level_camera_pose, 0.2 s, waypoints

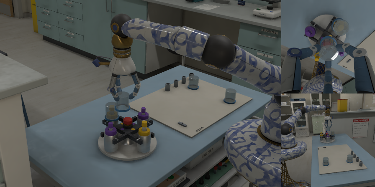R -48 562 1141, 1 100 1, 62 -2 78, 41, tips 0 -27 145, 25 15 146, -25 15 145. Base. Camera 764, 1 44 90, 100 -3 0
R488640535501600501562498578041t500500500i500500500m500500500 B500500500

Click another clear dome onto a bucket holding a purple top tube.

R482641525501600500559499581026t500532483i461475470m541477469
